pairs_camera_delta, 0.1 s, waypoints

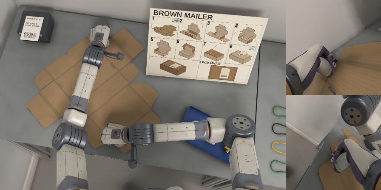R -122 186 1243, -10 31 95, -98 -18 -4, 0, tips 21 44 80, 17 49 125, 6 44 74, -10 40 66, -22 38 60. L -154 -255 1402, 6 -8 100, -9 99 8, 0, tips 21 -44 80, 18 -50 125, 6 -44 75, -10 -40 66, -22 -38 60. Camera 1245, -1 -33 -94

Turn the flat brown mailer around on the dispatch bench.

R: position x=+28 y=+1 z=+3 rotation rx=-0.1 ry=+1.3 rz=+1.7 thumb thumb_x=+0 thumb_y=+0 thumb_z=+0 index index_x=+0 index_y=-1 index_z=+0 middle middle_x=+0 middle_y=+0 middle_z=+0 ring ring_x=+0 ring_y=+0 ring_z=+0 little little_x=+0 little_y=+0 little_z=+0 | L: position x=-94 y=+24 z=-5 rotation rx=+0.6 ry=-0.4 rz=-0.2 thumb thumb_x=+0 thumb_y=+0 thumb_z=+0 index index_x=+0 index_y=+4 index_z=-1 middle middle_x=+0 middle_y=+0 middle_z=+0 ring ring_x=+0 ring_y=+0 ring_z=+0 little little_x=+0 little_y=+0 little_z=+0
